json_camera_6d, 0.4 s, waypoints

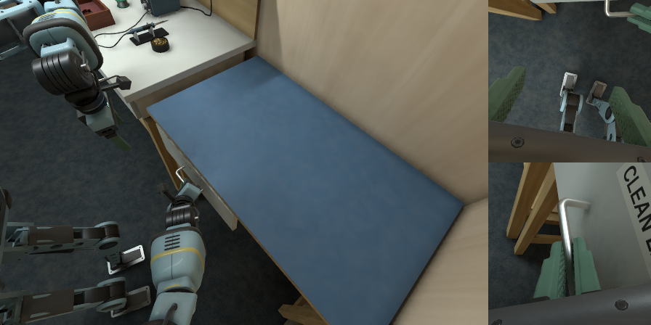R -207 74 771, -19 -41 89, 63 -75 -21, 10. L -344 -82 616, 4 44 90, 43 80 -42, 88. Base. Camera 1426, 6 -52 -85
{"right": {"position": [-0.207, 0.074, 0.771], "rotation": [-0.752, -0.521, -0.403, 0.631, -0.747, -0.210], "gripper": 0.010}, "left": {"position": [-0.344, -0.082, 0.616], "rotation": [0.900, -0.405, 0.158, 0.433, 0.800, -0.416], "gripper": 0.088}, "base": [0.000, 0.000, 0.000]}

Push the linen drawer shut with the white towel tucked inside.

{"right": {"position": [-0.198, 0.069, 0.775], "rotation": [-0.753, -0.527, -0.393, 0.635, -0.740, -0.224], "gripper": 0.000}, "left": {"position": [-0.341, -0.084, 0.619], "rotation": [0.900, -0.405, 0.160, 0.433, 0.799, -0.416], "gripper": 0.088}, "base": [0.000, 0.000, 0.000]}
